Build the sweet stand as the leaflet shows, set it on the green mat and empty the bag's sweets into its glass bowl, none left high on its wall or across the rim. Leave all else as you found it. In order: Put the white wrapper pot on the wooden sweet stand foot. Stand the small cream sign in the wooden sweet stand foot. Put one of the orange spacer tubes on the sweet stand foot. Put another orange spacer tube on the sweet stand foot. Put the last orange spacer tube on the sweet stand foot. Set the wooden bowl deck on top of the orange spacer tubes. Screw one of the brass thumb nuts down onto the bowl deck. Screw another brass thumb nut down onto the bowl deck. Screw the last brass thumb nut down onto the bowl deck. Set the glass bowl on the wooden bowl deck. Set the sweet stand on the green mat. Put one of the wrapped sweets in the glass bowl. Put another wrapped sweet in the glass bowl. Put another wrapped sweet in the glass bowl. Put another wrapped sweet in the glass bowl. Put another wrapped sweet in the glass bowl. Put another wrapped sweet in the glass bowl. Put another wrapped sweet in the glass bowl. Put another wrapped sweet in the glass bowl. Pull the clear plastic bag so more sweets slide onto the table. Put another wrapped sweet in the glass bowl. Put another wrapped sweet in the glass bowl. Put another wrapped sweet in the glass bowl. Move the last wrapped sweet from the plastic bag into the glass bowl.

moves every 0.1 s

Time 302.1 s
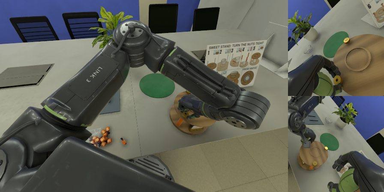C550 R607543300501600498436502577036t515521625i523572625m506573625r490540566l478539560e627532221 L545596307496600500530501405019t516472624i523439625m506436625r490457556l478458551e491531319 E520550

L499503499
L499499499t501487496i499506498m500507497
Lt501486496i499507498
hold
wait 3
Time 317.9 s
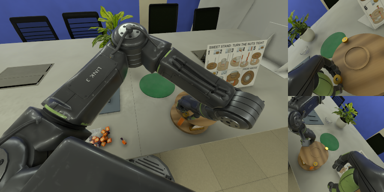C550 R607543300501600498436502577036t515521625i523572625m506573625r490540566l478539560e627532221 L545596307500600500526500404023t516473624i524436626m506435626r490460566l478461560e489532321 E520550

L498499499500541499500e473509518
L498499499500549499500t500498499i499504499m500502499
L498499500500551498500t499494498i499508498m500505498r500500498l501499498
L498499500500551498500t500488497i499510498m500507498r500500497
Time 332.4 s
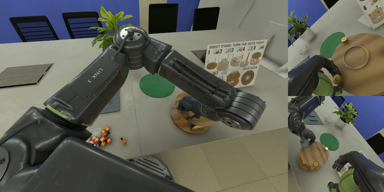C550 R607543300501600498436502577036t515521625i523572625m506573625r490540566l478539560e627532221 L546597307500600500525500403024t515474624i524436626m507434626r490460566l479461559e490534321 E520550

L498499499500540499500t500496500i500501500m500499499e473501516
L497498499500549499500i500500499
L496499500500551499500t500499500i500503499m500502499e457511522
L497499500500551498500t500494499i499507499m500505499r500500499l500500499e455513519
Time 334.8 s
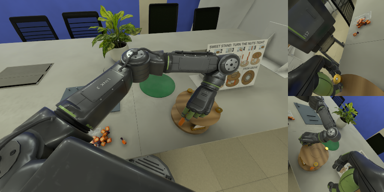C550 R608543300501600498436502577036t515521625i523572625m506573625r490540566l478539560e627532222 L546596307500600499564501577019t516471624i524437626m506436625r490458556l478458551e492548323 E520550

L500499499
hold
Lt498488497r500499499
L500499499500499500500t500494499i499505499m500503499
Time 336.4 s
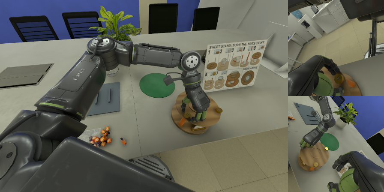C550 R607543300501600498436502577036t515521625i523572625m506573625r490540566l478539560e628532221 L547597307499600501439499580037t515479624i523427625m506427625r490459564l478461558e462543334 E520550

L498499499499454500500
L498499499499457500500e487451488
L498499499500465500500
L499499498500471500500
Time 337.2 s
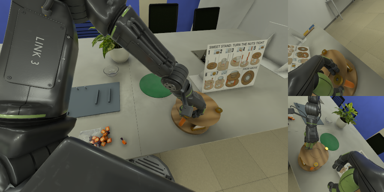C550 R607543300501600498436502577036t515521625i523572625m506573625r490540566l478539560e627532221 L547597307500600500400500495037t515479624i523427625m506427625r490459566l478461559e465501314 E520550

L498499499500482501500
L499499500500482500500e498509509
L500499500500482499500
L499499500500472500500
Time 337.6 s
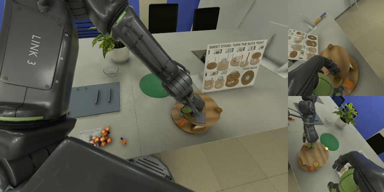C550 R607543300501600498436502577036t515521625i523572625m506573625r490540566l478539560e627532222 L546597307500600500404500472037t515479624i523427625m506427625r490459566l478461559e465502314 E520550

L500499499500459501500e516516509
L500499498500451501500e526517505
L500499499500450500500e533519501
L500499499501449501500e536531506
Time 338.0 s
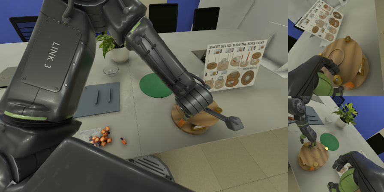C550 R607543300501600498436502577036t515521625i523572625m506573625r490540566l478539560e628532221 L547597307500600499437500422037t515479624i523427625m506427625r490459566l478461559e475508316 E520550

L499499498500449501500e536546512
L499500498499449501500e535554511
L499500499499449501500e534556506
L498500498500463502500e525538500
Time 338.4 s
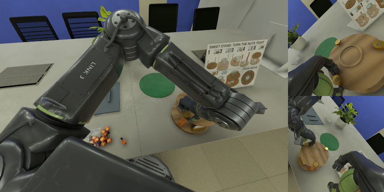C550 R607543300501600498436502577036t515521625i523572625m506573625r490540566l478539560e627532221 L547596307501600500507499400037t515479624i523427625m506427625r490459566l478461559e489529320 E520550

L498500498500484502500
hold
hold
L498500500500501500500t500498500i500502500m500503500
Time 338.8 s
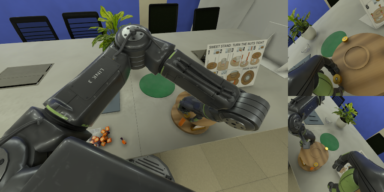C550 R607543300501600498436502577036t515521625i523572625m506573625r490540566l478539560e627532222 L547597306500600500530500405037t515479624i523427625m506427625r490459566l478461559e491533320 E520550

Lt500495500i500505500m500505500
L499499499500502500500i500505500m500505500
Lt500496500i500505500m500505500
L499499499500502499500t500496500i500505500m500505500
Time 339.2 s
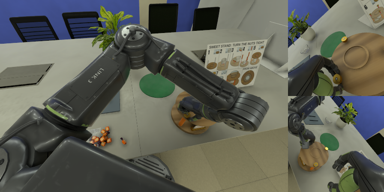C550 R607543300501600498436502577036t515521625i523572625m506573625r490540566l478539560e627532221 L547597306500600500528500404027t515475624i523432625m506432625r490459566l478461559e491533320 E520550

L499499500500506499500t500496500i500505500m500505500
L498499500500522500500t500496500i500505500m500500499
L498499500500540499500t500496500i500501500m500499499e474509518
L497499500500549499500t500496499i500502499m500503499
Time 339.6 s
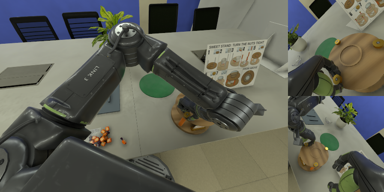C550 R607543300501600498436502577036t515521625i523572625m506573625r490540566l478539560e627532222 L546597307500600500496500400022t516472625i524436626m506433625r490459566l478461559e485534324 E520550

L496499500500550499500t500491497i499504498m500507498r500500498l501500498
L497498501500550499500t500486496i499508498m500509498r500500497
L497498501500551499500t498487496l501500497e452507516
L496498501500551498500r500500497
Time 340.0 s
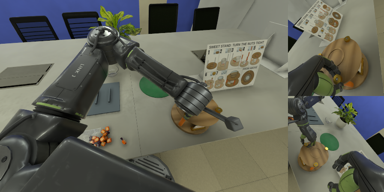C550 R607543300501600498436502577036t515521625i523572625m506573625r490540566l478539560e627532221 L546597306499600500429499429019t518471624i524436625m506436625r490459563l479461557e466536332 E520550

L496498501500550498500t497487496i499507498r500500497l501500498
L497498501500546499500l500500498e469508505
L498498501500542499500r500500497l500500498
L499498501499539499500
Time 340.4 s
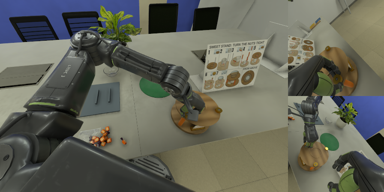C550 R607543300501600498436502577036t515521625i523572625m506573625r490540566l478539560e627532221 L545597306499600500400499490019t517470624i524436626m506435626r490460560l479461555e452540335 E520550

L499498502499538499500r500499497l500499498
L499498502499537498500e500525503
L500498502499539499500
L500498501500542499500t497488496r500499498l500499498
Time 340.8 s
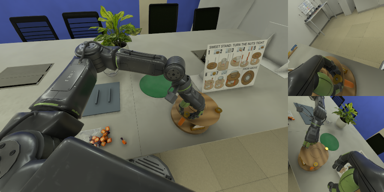C550 R607542300501600498436502577036t515521625i523572625m506573625r490540566l478539560e628532221 L545597307500600500411500546019t517470624i524437625m506436626r490459558l478460553e452550336 E520550

L501498501500545499500
L501498500499548499500
L502498500499550499500
L502498500500550499500t496487496i499506498m500507497r499499499l500499500e548503488
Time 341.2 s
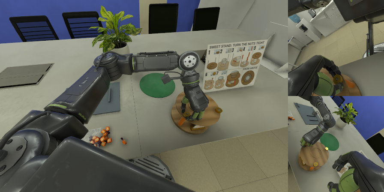C550 R608543300501600498436502577036t515521625i523572625m506573625r490540566l478539560e628532221 L546597307500600500461500592019t517471624i524437625m506436626r490458556l478459551e466558334 E520550

L503498499500551499500
L503498498500552500500e550486481
L502498498500551500500e548476478
L502498498501551500500e544473475
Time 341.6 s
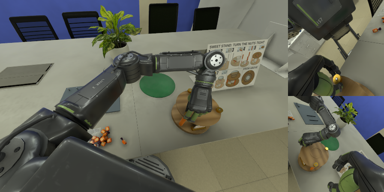C550 R608542300501600498436502577036t515521625i523572625m506573625r490540566l478539560e627532221 L546597307501600500535500594019t516470624i524436625m507435625r489457556l478458551e485553327 E520550

L502498498500542500500
L501498498500522500500e517493488
hold
hold
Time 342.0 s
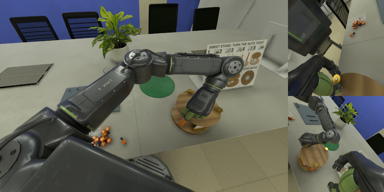C550 R607543300501600498436502577036t515521625i523572625m506573625r490540566l478539560e627532221 L546597307501600499568500574019t515470624i524437625m507435626r489457556l478458551e493549322 E520550

Lt499489497m499509496
Lt500494498i499503499m500505498
L500498499500499500500t500499500i500501500m500501500
L499498499500498500500t500502500i500498500m500498500
L499499499500498500500t500504500i500496500m500496500
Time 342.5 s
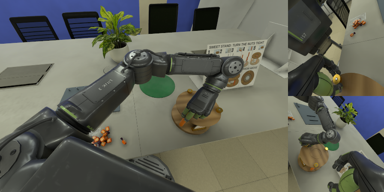C550 R607543300501600498436502577036t515521625i523572625m506573625r490540566l478539560e627532221 L547597307500600500567500575022t515471624i524436626m507433626r489457556l478458551e493549322 E520550

L500499499500489500500t500508500i500491500m500493500r500501502l500501501
L500499499500470501500m500494500r500501504l500501502e482502511
L499498499500455501500i500495500r500502507l501502505
L499498500500449501500m500499500l501501503e461498520
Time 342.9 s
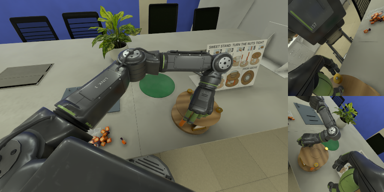C550 R607543300501600498436502577036t515521625i523572625m506573625r490540566l478539560e627532221 L547597306500600500534500594037t515479624i524427626m507427626r490459559l478459553e486550326 E520550

Re500499499 L500498499500448500500r500500503l501502505
L499498499500448500500r500500502l501501504
L499497499499449500500r500500502l501501503
L498499500499449500500r500501503l500500502
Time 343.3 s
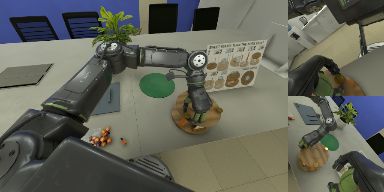C550 R607543300501600498436502577036t515521625i523572625m506573625r490540566l478539560e627532221 L547597306500600501468499595037t515479624i524427625m507427626r490459563l479461558e467547333 E520550

L498499500500451500500r500500502l500500501e464474503
L498499499500454500500
L499499498500457500500
L499498498500464500500
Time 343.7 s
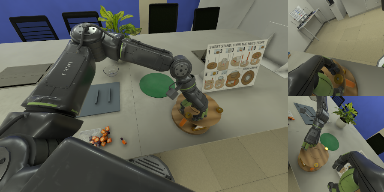C550 R607542300501600498436502577036t515521625i523572625m506573625r490540566l478539560e628532221 L548597306500600500410500544038t515479624i524427625m507427626r490460566l478461559e456533332 E520550

L498499499499471500500e503454483
L499500499500474500500e513446474
L499500499500474500500
L498499499500475501500e520456467
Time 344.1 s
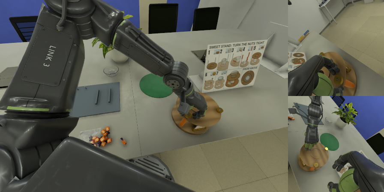C550 R607543300501600498436502577036t515521625i523572625m506573625r490540566l478539560e628532221 L548597306500600500400500505038t515479624i524427625m507427626r490460566l478461560e461511322 E520550

L497499499500477501500e511481483
L498500499500477500500e504503501
L499499500500476500500e501514511
L499499501500469500500e508516510
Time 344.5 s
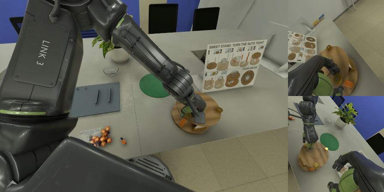C550 R607543300501600498436502577036t515521625i523572625m506573625r490540566l478539560e627532221 L547597306500600500404500471038t515479624i524427625m507427626r490460566l478461560e463509320 E520550

L500499499500459500500
L501499498500452501500
L500500498500449501500m500501499
L500499499500448501500e540518494
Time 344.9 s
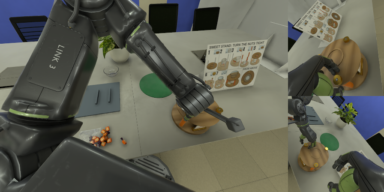C550 R607543300501600498436502577036t515521625i523572625m506573625r490540566l478539560e627532221 L548597306500600499443500418037t515479624i524427625m507427626r490460566l478461560e475510317 E520550

L499499499500449501500e537542507
L498500499500449501500e536555510
L498500499500449501500e535554504
L499500498499461502500
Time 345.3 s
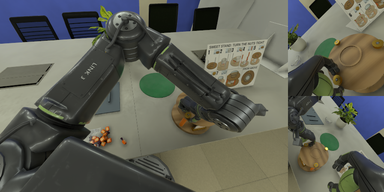C550 R607543300501600498436502577036t515521625i523572625m506573625r490540566l478539560e627532221 L548597306501600500506500400037t515479624i524427625m507428625r490460566l478461560e489529320 E520550

L499500498499482502500
hold
L498499499500500500500
Li500501500
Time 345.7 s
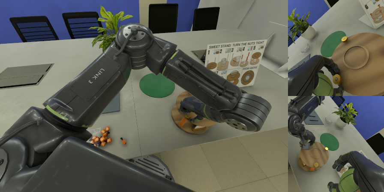C550 R607543300501600498436502577036t515521625i523572625m506573625r490540566l478539560e627532221 L547597306500600500531500405037t515479624i524427625m507428625r490460566l478461560e492532319 E520550

Lt500496501i500505500m500504501
L499500499500501500500
L499499499500502500500t500496500i500505500m500504500
L498499499500502500500t500495500i500505500m500506500
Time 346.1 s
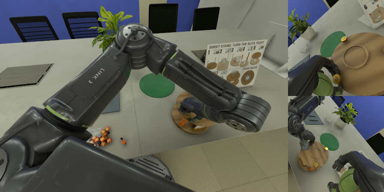C550 R607543300501600498436502577036t515521625i523572625m506573625r490540566l478539560e627532221 L548597306500600500529500404029t515476625i524432625m507431626r490460566l478461560e492532319 E520550

L498499500500502500500t500495500i500505500m500506500
L499499500500502500500i500505500m500502500
L499499499500516499500t500495500i500506500m500499499e491506508
L498499499500536499500t500494498i499503499m499505498e477511518
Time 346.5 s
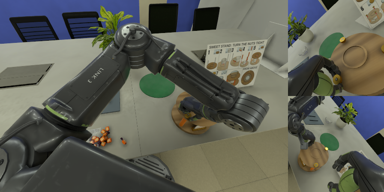C550 R607543300501600498436502577036t515521625i523572625m506573625r490540566l478539560e627532221 L547597306500600500519500402022t515472625i524437626m507433626r490460566l478461560e490533321 E520550

L497499500500549499500t501485496i498506498m499510497r500500498l501500498e464512524
L496498501500553499500t502477492i498510496m499514495r500500497e457513524
L496498501500554498500t501473490i498512496m500514495l501500497
L496498501500554498500i498514496r500500497
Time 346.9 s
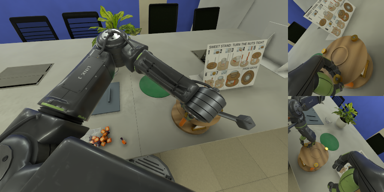C550 R607543300501600498436502577036t515521625i523572625m506573625r490540566l478539560e627532221 L547597306500600499446499416018t518470624i524437625m506437625r490460563l479461557e472538331 E520550

L497498501500552499500t498474490i498514495m500513495r500500497l501499497
L497498501500551499500e458509509
L498498501500548498500r500499497l500500498
L498498502500543498500m499514494l500500498
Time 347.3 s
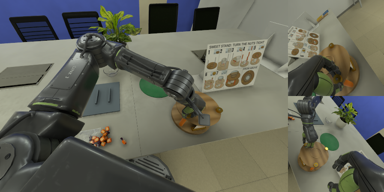C550 R607542300501600498436502577036t515521625i523572625m506573625r490540566l478539560e627532221 L546597306499600500403499475018t517470624i525438625m506436626r490459560l479460555e455542335 E520550

L498497502500538498500
L499497502500530499500i497513495r500499497l500499498
L500497501499524499500
L500497501499522499500
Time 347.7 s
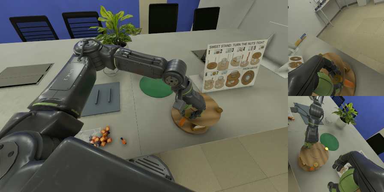C550 R607542300501600498436502577036t515521625i523572625m506573625r490540566l478539560e628532221 L546597306500600500402500522018t517470624i524438625m506437625r490458557l478460552e452547336 E520550

L500497501499521499500t498474490r500499499l500499499
L500497501500521499500
Re500499500 L500497500500522499500e510509500
L501497500500521499500
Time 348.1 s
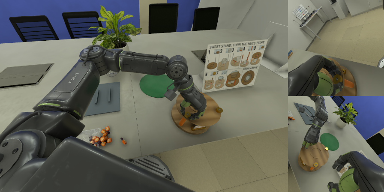C550 R608543300501600498436502577036t515521625i523572625m506573625r490540566l478539560e628532221 L546597306500600500414500551018t516470624i524438625m506437625r490457556l478459551e454552336 E520550

L501497500500521499500
L501497501499521500500
L501497501499522500500
L501497500500522499500
